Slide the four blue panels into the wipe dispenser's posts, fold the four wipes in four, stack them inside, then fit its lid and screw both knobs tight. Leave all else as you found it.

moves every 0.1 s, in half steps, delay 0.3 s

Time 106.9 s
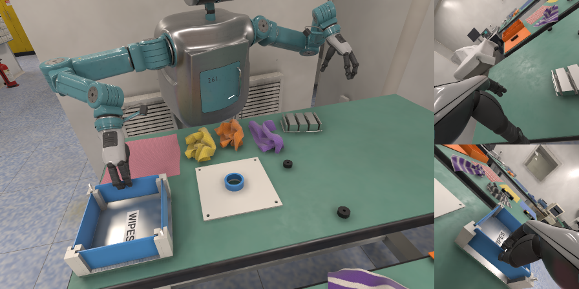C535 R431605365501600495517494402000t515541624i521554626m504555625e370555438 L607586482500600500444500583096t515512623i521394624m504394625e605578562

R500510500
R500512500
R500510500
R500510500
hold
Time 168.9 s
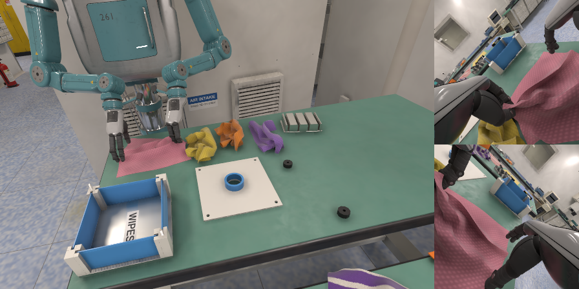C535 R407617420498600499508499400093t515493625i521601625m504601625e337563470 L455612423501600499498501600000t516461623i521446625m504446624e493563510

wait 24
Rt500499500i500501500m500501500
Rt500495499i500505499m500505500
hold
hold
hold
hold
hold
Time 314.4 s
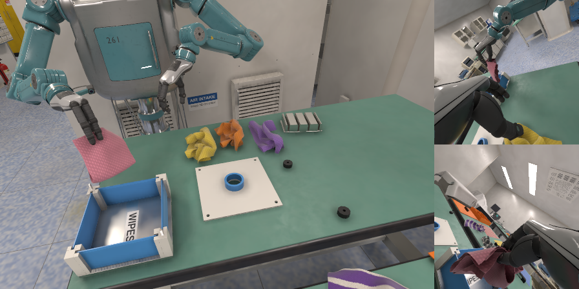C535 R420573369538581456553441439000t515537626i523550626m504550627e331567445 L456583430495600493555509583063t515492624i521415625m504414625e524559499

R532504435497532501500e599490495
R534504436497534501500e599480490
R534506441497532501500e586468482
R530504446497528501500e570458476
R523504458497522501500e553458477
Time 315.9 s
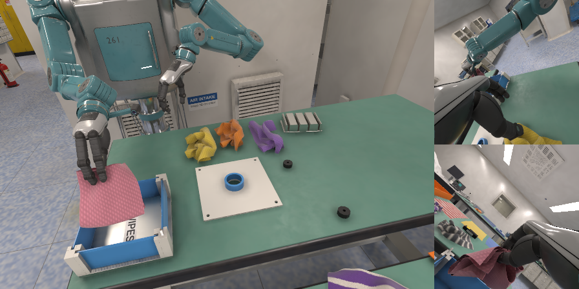C535 R435576337511579440515439422000t515537626i523551626m504550627e373557437 L456583430495600493555509583063t515492624i521415625m504414625e524559499

R500516500498500499500e495500497
R502528501497500501500e493498496
R501538498497500501500e494494494
R499546497498500499500e499494494
R499548497498500499500e502492494
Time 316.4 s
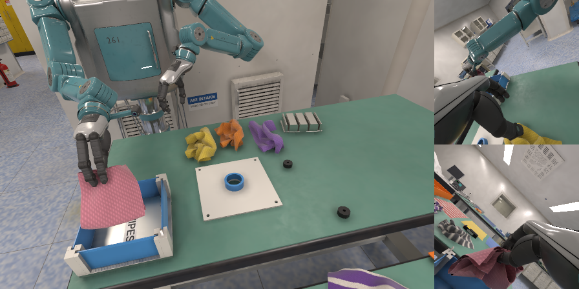C535 R435577338511579440515438423000t515537626i523551626m504550627e373557437 L456583430495600493555509583063t515492624i521415625m504414625e524559499

R501550498498500499500e506490494
R501548498498500499500e512488496
R500542500e514490497
R498538503502500501500e511490498
R497532508504500500500e504494498
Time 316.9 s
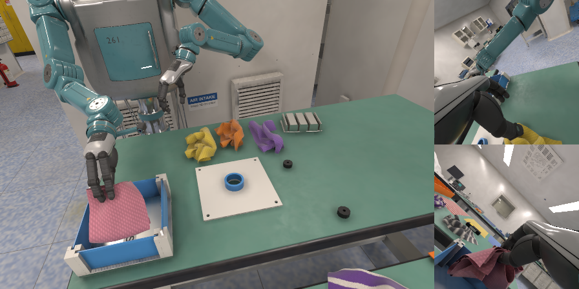C535 R435589337511577438515437424000t515537626i523551626m504550627e373555435 L456583430495600493555509583063t515492624i521415625m504414625e524559499

R498528511507500500500e499498497
R497528515509500501500e494500498
R497526515509500504500e492500497
R497524515509500504500e491500496
R496524517511500502500e489500495
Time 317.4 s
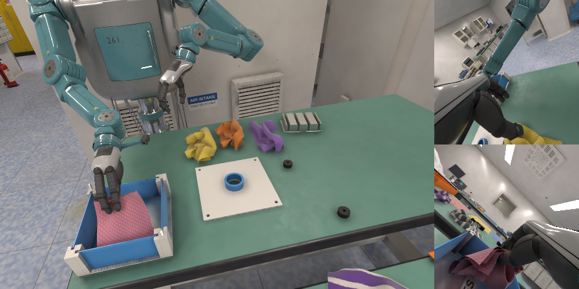C535 R434598338512579439515438423000t515537626i523551626m504550627e375553434 L456583430495600493555509583063t515492624i521415625m504414625e524559499

R496524517511500502500e489500495
R496522517511500502500e489498495
R497520515511500502500e492498495
R497520515512500500500e493498496
R497520515512500500500e495500497
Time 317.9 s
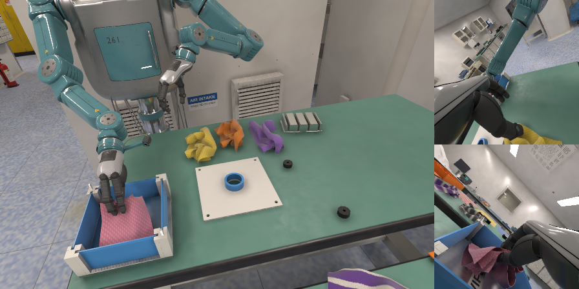C535 R433605343510584446516445418000t515537626i523551626m504550627e372553434 L456583430495600493555509583063t515492624i521415625m504414625e524559499

R497516512511500502500e498498496
R497512508508500503500e499496494
R500506504e500496496
R499502502503500499500e498498496
R500500500
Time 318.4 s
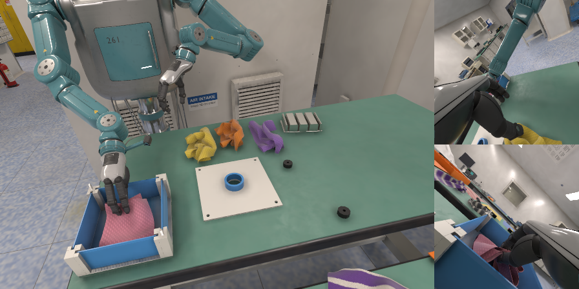C535 R433611347509589455516454413000t515537626i523551626m504550627e371553433 L456583430495600493555509583063t515492624i521415625m504414625e524559499

hold
hold
hold
hold
hold
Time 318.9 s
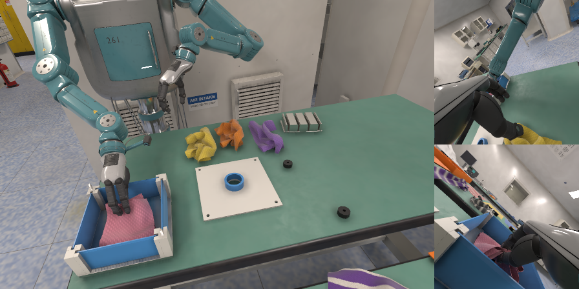C535 R433612348508590457517456412000t515537626i523551626m504550627e370552432 L456583430495600493555509583063t515492624i521415625m504414625e524559499

Rt502520493i498491496m501494496
Rt501507497i498502499m500504498
Rt501495498i499512500m500513499
Rt500491499i499516501m500516500
Rt500488499i499513499m500512499
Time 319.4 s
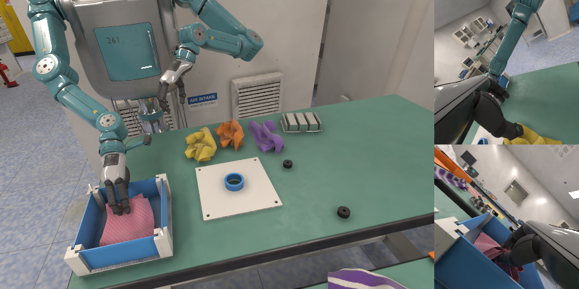C535 R433611348508590457517456412000t515537626i522551626m504550627e370552432 L456583430495600493555509583063t515492624i521415625m504414625e524559499

Rt500493500i500505499m500505499
Rt500498500i500500499m500500499
Ri500498500
hold
hold
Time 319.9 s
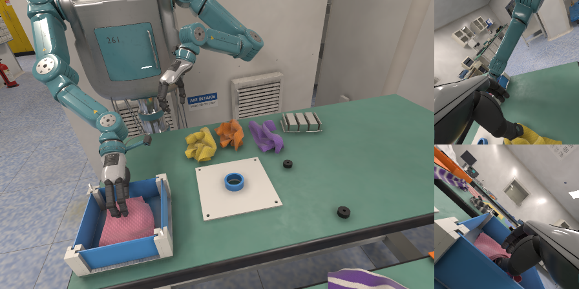C535 R433611348508590457517456412022t515528624i521565625m504565625e370552432 L456583430495600493555509583063t515492624i521415625m504414625e524559499

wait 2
R499498502
R501496503
R500494504
R500490504e488494492
R498488506
R498486506
R499482509
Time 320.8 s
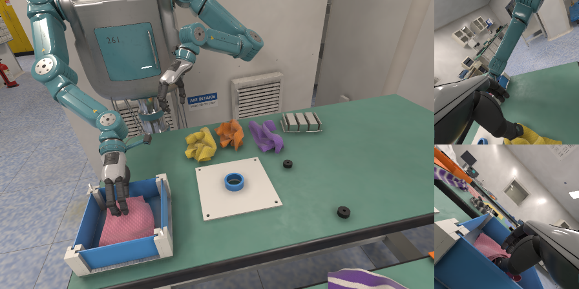C535 R433611348508590457517456412021t515529624i521564625m504565625e369553432 L456583430495600493555509583063t515492624i521415625m504414625e524559499

R498476511
R497472512
R497470515
R497468515
R496466517e475486486
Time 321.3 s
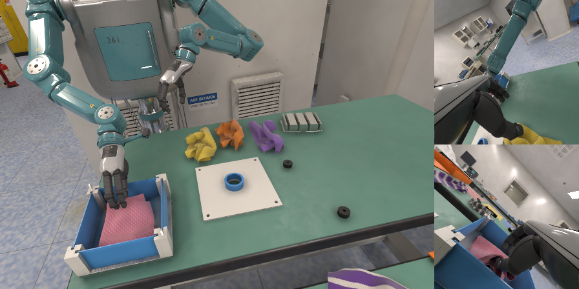C535 R432606350508590457517456412021t515529624i521564625m504565625e364552430 L456583430495600493555509583063t515492624i521415625m504414625e524559499

R496462517e476482485
R495462518e475484486
R497462519
R498466518
R499474513
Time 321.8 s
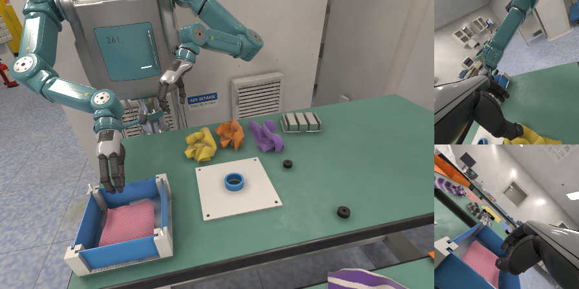C535 R431597355508590456517456412021t515529624i521564625m504565625e357549427 L456583430495600493555509583063t515492624i521415625m504414625e524559500

R499480509
R500488504
R499496502499500502500
hold
hold
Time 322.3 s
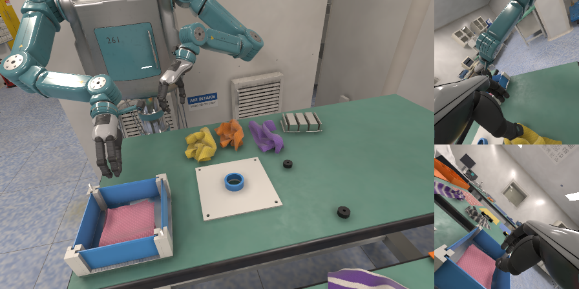C535 R431589359508590457517456412021t515529624i521564625m504565625e353547425 L456583430495600493555509583063t515492624i521415625m504414625e524559499

hold
R500492500e504512512 L500494500
R503476499e509526534 L500478500e503474502
R502460501e518524550 L500460500e504456500
R499450502e523512553 L502450501e503448499
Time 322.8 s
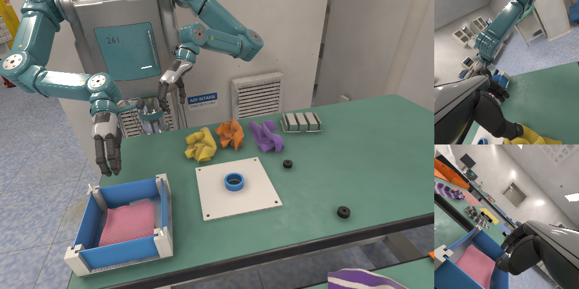C535 R431589359508590456517456412021t515529624i521564625m504565625e353547425 L456583430495600493555509583063t515492624i521415625m504414625e524559499

R499446502e525502550 L500446500e501448498
R498454499e527492543 L500452500e500452500
R501460498e528488542 L500458500e501454503
R500468500e531486544 L500466500e498458506
R502482501e534492543 L500480500e497466508
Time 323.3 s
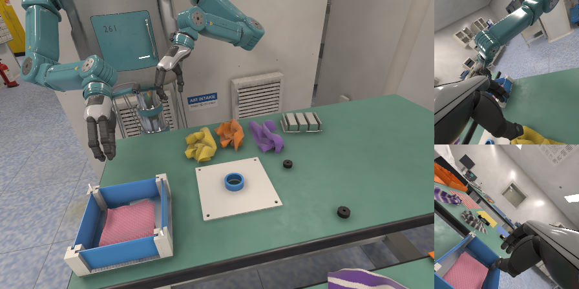C535 R431576359508590457517456412021t515529624i521564625m504565625e358551436 L456571430495600492555509583063t515492624i521415625m504414625e525548499

R500496500e524500530
Re510506514 L500502500
hold
hold
R499498502t500499500i500502500m500501500 Lt500499500
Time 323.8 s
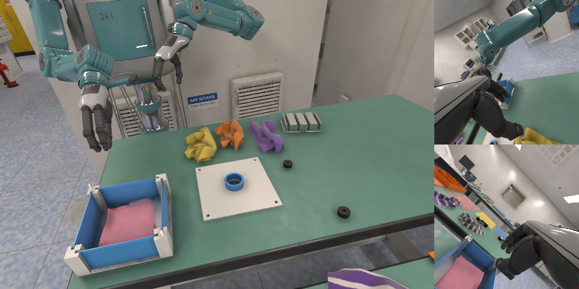C535 R431571359508590457517456412021t515529624i521564625m504565625e365548446 L456566430495600493555509583063t515492624i521415625m504414625e524539500

R496500507t500493500i500507500m500507500 L504504505497498501500t500494500i500505500m500505500
R493502515503498499500t500487500i500513500m500512500 L509514508493494503500
R485502526504496500500t500486500i500514500m500513500 L515526517490490505500t500495500i500505500m500505500
R481504537506494502500 L521538523487486506500t500496500i500505500m500505500
R472508546508492503500e455520514 L526548529484482506500t500496500m500505500
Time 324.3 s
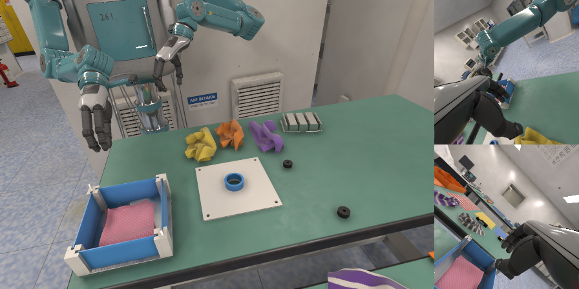C535 R430572360508590457517456412028t515525624i521568625m504569625e365549447 L457566431494599491554510583058t515489624i521417625m504416625e525539501

R471508553509492501500e440512504 L530554534480480509500t500496500m500501500
R467508555509492501500e441510507 L532556535480478509500t500499500m500501500
R469508556511490502500e449512517 L532558535480478509500t500497500i500503500m500502500
R470510557511490502500e453514522 L530558534478478508500t500491499i500507499m500504499
R470512557510492499500e457516527 L530556534478480508500t499500500i500500499m500501500
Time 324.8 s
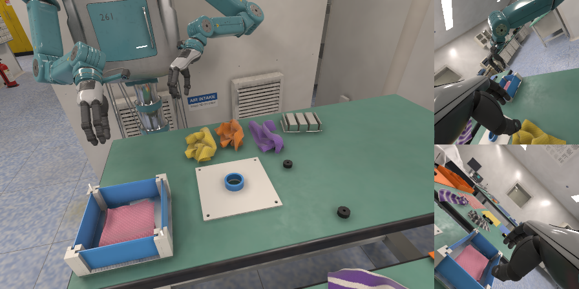C535 R424573371510592463523461411051t515513624i521580625m504580625e355553450 L463578437490597476540526588046t515483624i521423625m504422625e527538521

R473514556511492498500e463520535 L525552531477480506500t500502500i500498500
R475516557513490494500e463518538 L521548526478478505500
R476520559515490491500e457514537 L516546523477478502500
R478524560516490489500 L511542519477478502500t500501500
R479524558515490488500 L510540518477478502500
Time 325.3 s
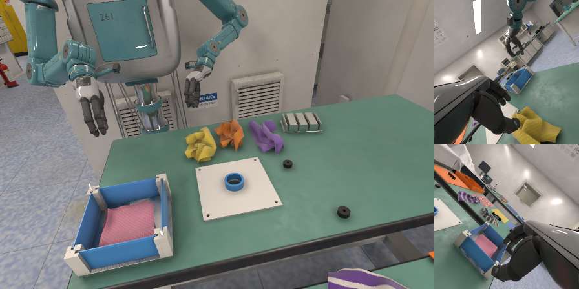C535 R416576387513595472530470410052t515513624i521580625m504580625e343558457 L471592445489589456521546587042t515481624i521424625m504424625e515542548

R479524558516490486500 L511540516476480501500
R481524559518490488500 L509540515477482502500
R482526557518490488500 L508538513478484500500
R484526554519490486500 L506536509480486501500
R484526551520490484500 L505536503483490501500
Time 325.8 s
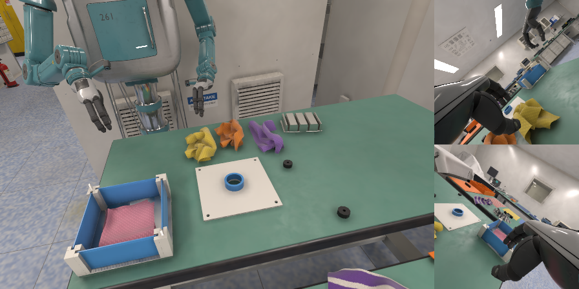C535 R411582403525596488536479409052t515513624i521580625m504580625e331560467 L474602449498577437504563577044t515483624i521424625m504424625e480550562

R486524543520490484500 L503532499486494500500
R492520535518490488500 L502526497490498501500
R494514524513494492500 L501518498493500500500
R496510517509496494500 L501512498
hold
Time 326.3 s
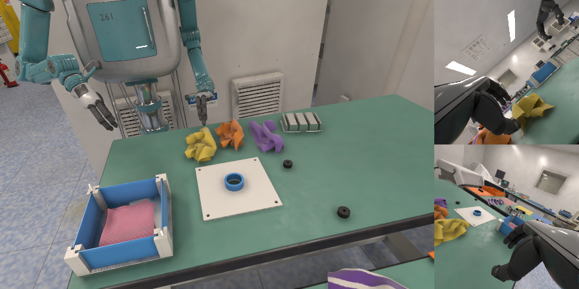C535 R407588417538592506542489410052t515513624i521580625m504580625e319559475 L476611450503566425497575566044t515483624i521424625m504424625e461555557

R499502502
hold
hold
L499500494
L500502488
L502502482
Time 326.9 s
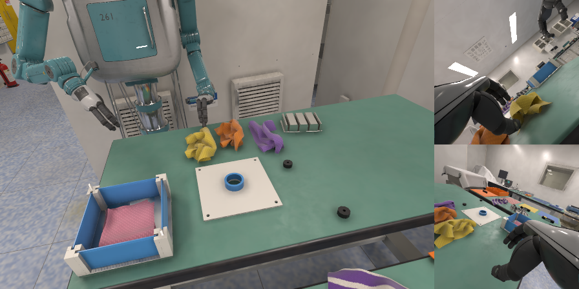C535 R407590421541590512544492411052t515513624i521580625m504580625e315558476 L476613450503564423497577564044t515483624i521424625m504424625e460557555

L501502479
L501502477
L502502475
L504500476
L504498476
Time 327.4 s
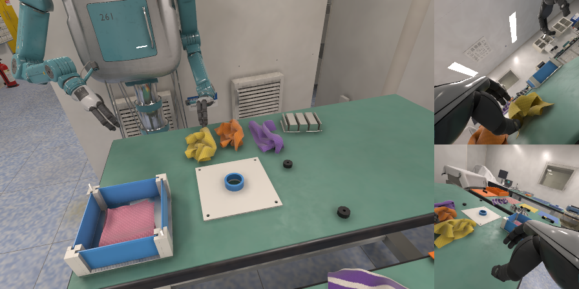C535 R407590421541590512544492411052t515513624i521580625m504580625e315558476 L476613446503564423497577564044t515483624i521424625m504424625e461558552

L503500481
L501500487
L500500493
hold
L500500500
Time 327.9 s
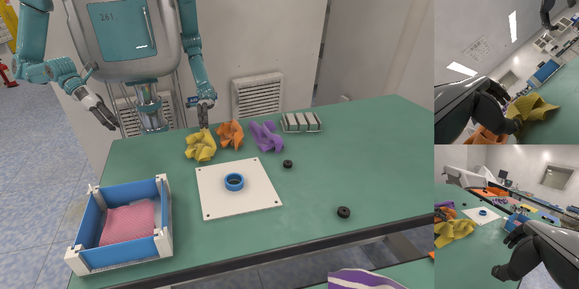C535 R407590421541590512544492411052t515513624i521580625m504580625e316558476 L477614440503564423497577564044t515483624i521424625m504424625e462560548

hold
Lt500497500i500503500m500503500
L501500503t500495500i500505500m500505500
L500500504499498497500
L500500504t500496500i500505500m500505500
L500502504500500500500t500496500i500505500m500505500
Lt500496500i500505500m500505500
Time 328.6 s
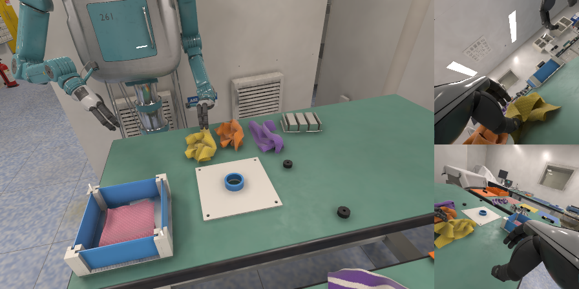C535 R407590421541590512544492411052t515513624i521580625m504580625e316558476 L477614440503564424497577564037t515480624i521427625m504427625e463561548

L501502503t500496500i500505500m500505500
L500502504t500496500i500505500m500505500
L500502504t500496500i500505500m500505500
L500502504t500496500i500505500m500505500
L501502503t500495500i500505500m500505500
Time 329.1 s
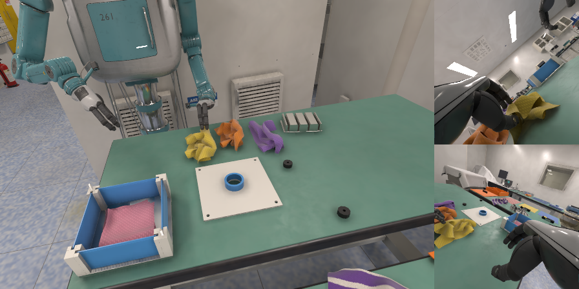C535 R407590421541590512544492411052t515513624i521580625m504580625e315558476 L477614441504564423497577564025t515474624i521434625m504435625e462560548

L501502503i500505500m500505500
L501502503t500495500i500505500m500505500
L500502504t500495500i500505500m500505500
L500502504t500495500i500506500m500505500
L500502504t500495500i500506500m500505500
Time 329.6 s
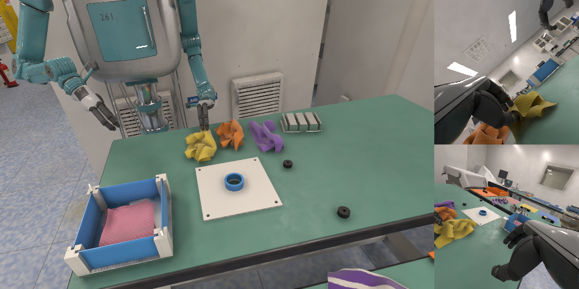C535 R407590421541590512544492411052t515513624i521580625m504580625e315558476 L477614442504564423497577564011t515468624i521442626m504442625e462560548

Lt500495500i500506499m500505500
Lt500495500i500506498m500505500
L500500500t500494500m500505500
hold
Lt501490497i499506498m500503498
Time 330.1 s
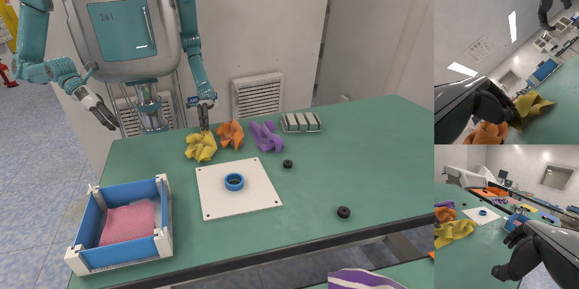C535 R407590421541590512544492411052t515513624i521580625m504580625e315558476 L477615443504564423497577564000t515462625i521449626m504449626e462560549

Lt502482494i498511496m501506497
Lt503477491i498515494m501507496
Li498515494
Lt503478491m500507496
Lt503479492m500508496
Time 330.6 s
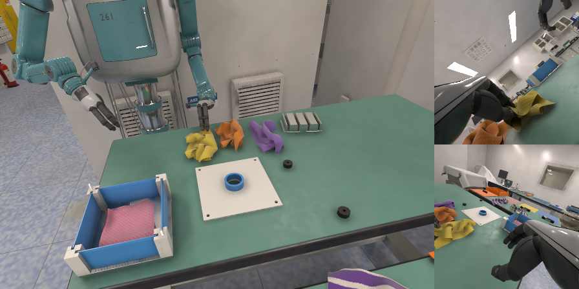C535 R407590421541590512544492411052t515513624i521580625m504580625e315558476 L477615443504564423497577564000t514461626i522449626m504452626e462560549

hold
hold
hold
hold
hold
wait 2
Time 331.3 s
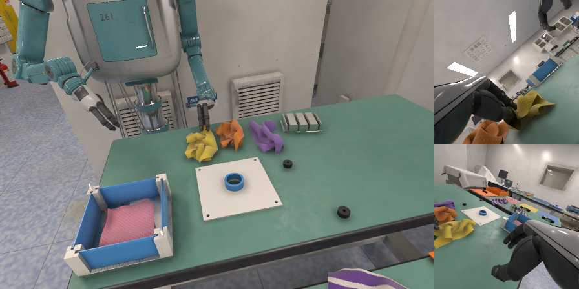C535 R407590421541590512544492411052t515513624i521580625m504580625e315558476 L477615443504564423497577564000t514459625i525454624m503452626e462560549

hold
hold
hold
hold
hold
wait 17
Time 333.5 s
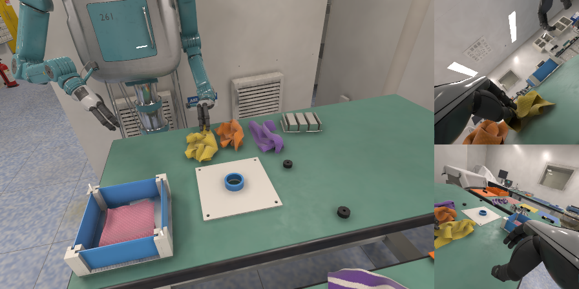C535 R407590421541590512544492411052t515513624i521580625m504580625e315558476 L477615443504564423497577564000t514459625i525454624m503452626e462560549

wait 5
L500496500
L498488499503500499500
L495478497507502500500
L494470494509502501500
L494462494511502502500
